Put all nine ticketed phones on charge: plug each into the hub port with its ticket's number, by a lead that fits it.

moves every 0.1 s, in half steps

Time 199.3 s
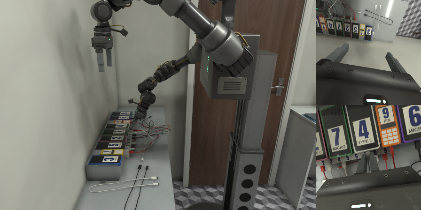C520 R459653570451587500499500600011e514578630 L447542478500600500493500400110e497469441

hold
R490500500 L494502498
R498500500
R500500500 L494502500
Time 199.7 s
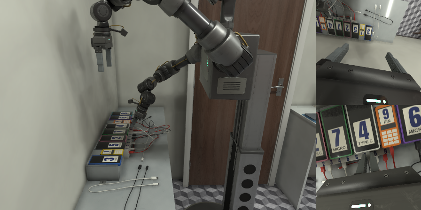C520 R459653570451587500499500600011e514578630 L446543478500600500493500400110e497469441

hold
hold
L502500500
R500500498500500500511
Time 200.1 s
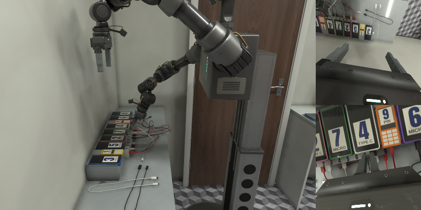C520 R459653570450587500499500600011e514578631 L446543478500600500493500400110e497469441

hold
hold
hold
R502494502
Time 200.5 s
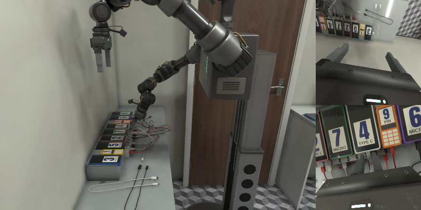C520 R459653570450587500499500600022e514578631 L445543478500600500493500400110e497469441

R512474501500496500500
R524450501500490500500
R532434507500472500500
R531430517500456500500
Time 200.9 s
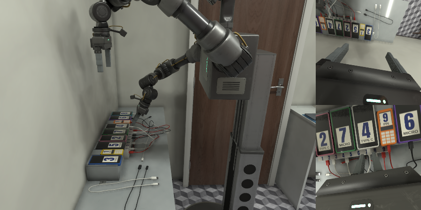C520 R463644570450587495490500599022e515574635 L445543478500600500493500400110e497469441

R523438529500454500500
R512448535500460500500
R507462530500468500500
R503470520500476500500
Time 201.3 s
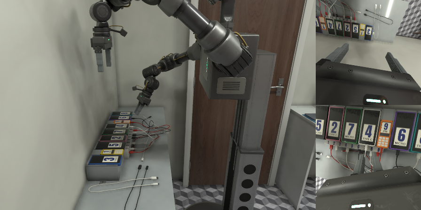C520 R467633577454586481462500592022e522564648 L446543478500600500493500400110e497469441

R502484510500486500500
hold
hold
hold
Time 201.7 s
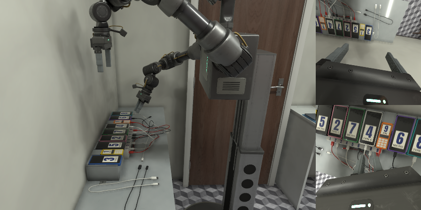C520 R467631578455586478456500590022e523562650 L446543478500600500493500400110e497469441

B500500499
B498500491
B494500475
R502500502 L502498502 B489500458
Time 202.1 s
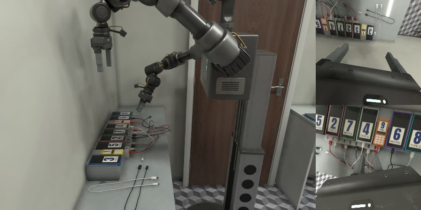C520 R471631583454587480460500592022e528562652 L445543484501600500488500401110e496469444

R506498506 L506496508 B485501444
B483501436
R506498504 B483501432
B484501436
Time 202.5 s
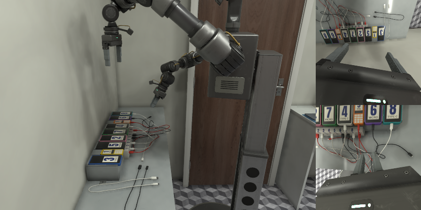C520 R495631605451586489478500598022e562562660 L450543513500600500470500405110e492469462

B485501444
B488501457
B493500472
R498500498 L498502496 B498500489
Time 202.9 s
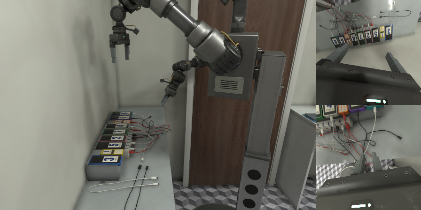C520 R510631614450586495490500599022e587562662 L456542528500600500459500409110e490469475

R494502498 L494502496
hold
hold
hold
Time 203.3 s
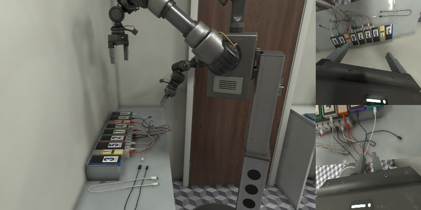C520 R509631614450587495490500599022e587562662 L454543527500600500459500409110e490469475

hold
hold
hold
hold
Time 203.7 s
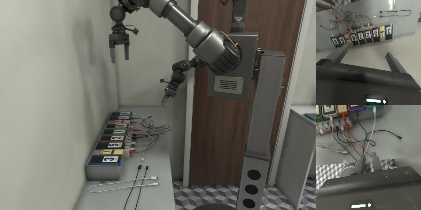C520 R509631614450586495490500599022e587562662 L455543527500600500459500409110e490469475

R498500498
L500500500500500500460
L504516500500504500460
L508542502498510500460
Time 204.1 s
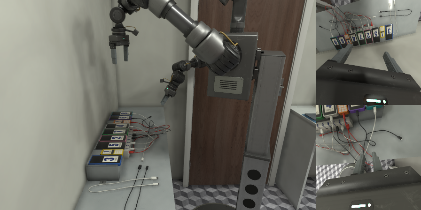C520 R509631614450586495490500599022e587562662 L455545527500600500457500410086e490469475

R500500500 L510570504498518502460
L512590507498524502460
L514602507498526502460e470542503
L514606507496528502463
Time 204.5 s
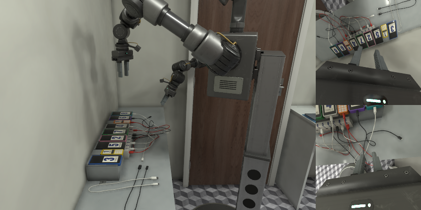C520 R509631614450586495490500599022e587562662 L457565529499600498442497418028e484477474

L516604507496528502500e465560512
L518606507498528504500e463570510
L516608507498528504500
L514608507498528504500
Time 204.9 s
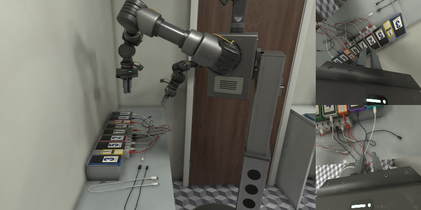C520 R509631614450586495490500599022e587563662 L461588530496600495427494432013e477491478

L514604507498526502500
L516606507498528502500
L516606509498528504500e481580523
L516608509498528504500
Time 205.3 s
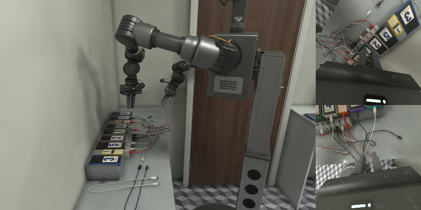C520 R509631614450586495490500599022e587563662 L464610532493600495415491448013e473506483

R500500500 L514606507500526504500
L514608507500528504500
L514606509500528506500
Re500500500 L516606509500528506500e499602514
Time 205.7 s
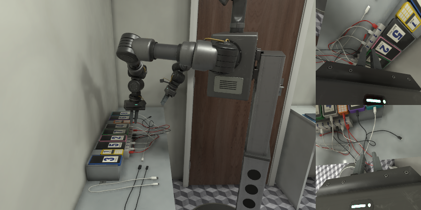C520 R509631614450586495490500599022e587563662 L467633534489599496406488467013e471523489

L514602509500526504500e502604508
L512598505500524504500e506600500
L508588504500522504500e510584502
L504574500500520504500
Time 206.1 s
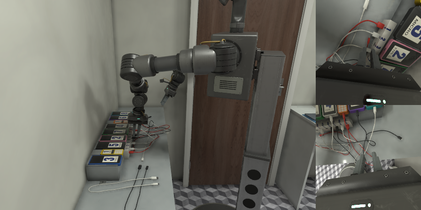C520 R509631614450586495490500599022e587563662 L469653535486599497402485484013e473544490

L502556500500516502500
L502544500500512502500
L500526502
L500510500
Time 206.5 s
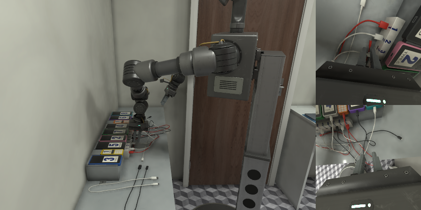C520 R509631614450586495490500599022e587563662 L469661535484599498402484491013e475551491

hold
hold
L500502500500500500503
L494516498500500502500e504520496
L490532496500502504500e508540492
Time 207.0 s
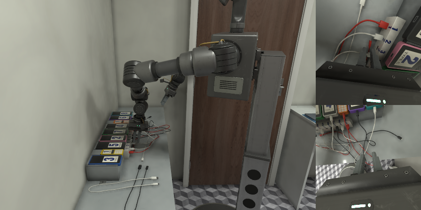C520 R509631614450586495490500599022e587562662 L469663535484599498402484491015e475553491

L488540493500500506500
L488538493500500506500
L490532496500500506500
L494526498
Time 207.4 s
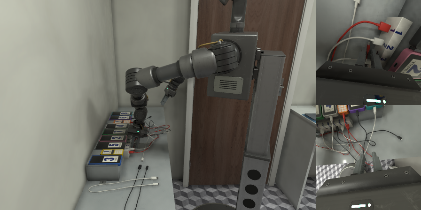C520 R509631614450586495490500599022e587562662 L466670534480598498402480491016e477560491

L498522498
L498516498
hold
L502502500
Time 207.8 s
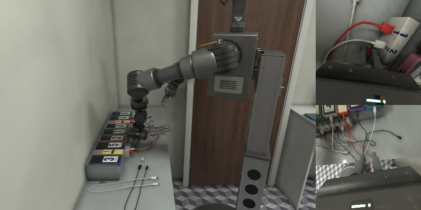C520 R509631614450586495490500599022e587562662 L466674533479598498403479491016e478562491

hold
hold
L500502500500500500484
hold
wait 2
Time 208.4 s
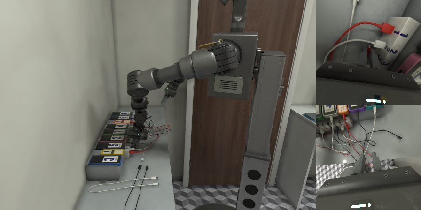C520 R509631614450586495490500599022e587562662 L466674533479598498403479491008e478562491

hold
hold
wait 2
L528492501500502492500
L558482503501504484500
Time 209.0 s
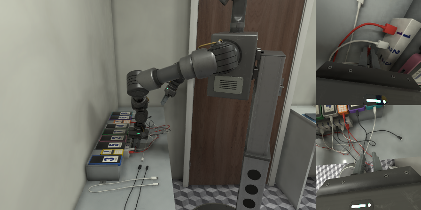C520 R509631614450586495490500599022e587562662 L470673534483598498402483492008e478562491

L578472504501512478500e488478489
L584466498501522478500e486472491
L577464485501534482500
L565468471499542484500
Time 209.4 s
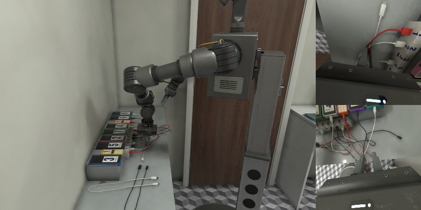C520 R509631614450586495490500599022e587562662 L486666532496600501401496511008e475557488

L544472460498546490500
L528478449498548494500
L519480445498548498500e484486455
L515482443500546500500e486492449
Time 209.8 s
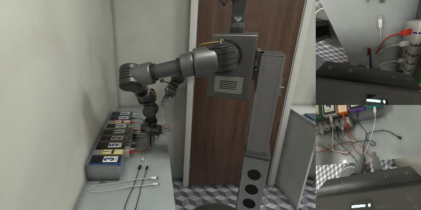C520 R509631614450586495490500599022e587563662 L492661521500600500410500544008e472553480

L511482444500546500500e488488453
L508482446500546500500e490492450
L502484448500546500500e492496446
L494486450500548500500e492490448
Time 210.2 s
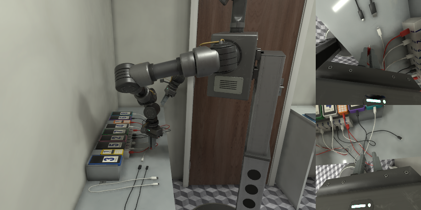C520 R509631614450586495490500599022e587562662 L493657510500600500430500572008e469551469

L484486453500548500500e492484450
L478484457498548500500e495492442
L474484459498546500500
L472486459500546500500
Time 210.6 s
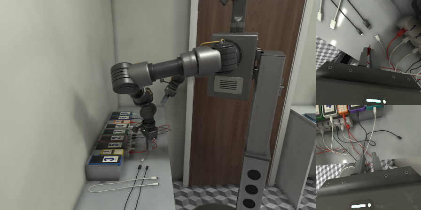C520 R509631614450586495490500599022e587562662 L488654501500600500459500591008e468548458

L466488458500548500500
L458490462500546500500e500482452
L439496473500540500500e504496458
L423500484500534500500
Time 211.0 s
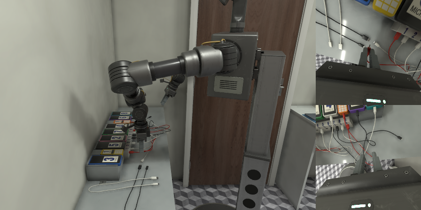C520 R509631614450586495490500599022e587562662 L477653494500600500489500599008e468545448

L422504490500526500500
L434504495500516500500
L450504498
L466502500500502502500
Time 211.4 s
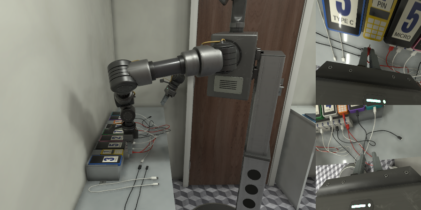C520 R509631614450586495490500599022e587562662 L464654493500600500499500600008e468544447

L482500501
L494500500
hold
hold
L500500500
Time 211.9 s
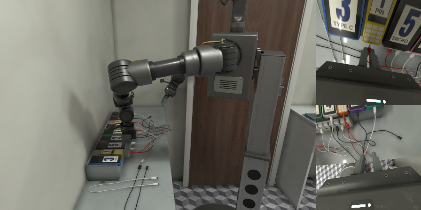C520 R509631614450586495490500599022e587562662 L463654493500600500499500600008e468544447

L496500500
L492500500
L490500500
L490500500
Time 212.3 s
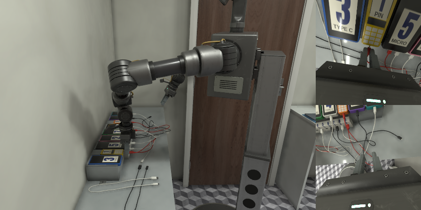C520 R509631614450586495490500599022e587562662 L461654493500600500499500600008e468544447

L486500499
L484500499
L482500499
L478500499
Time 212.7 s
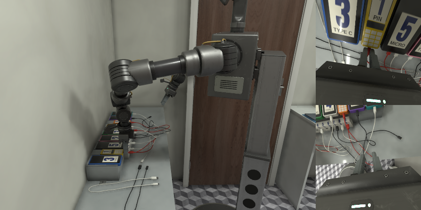C520 R510631614450586495490500599022e587562662 L459654493501600500500500600008e468544448

L476500499500500502500
L480500499
L482500499
L490502498
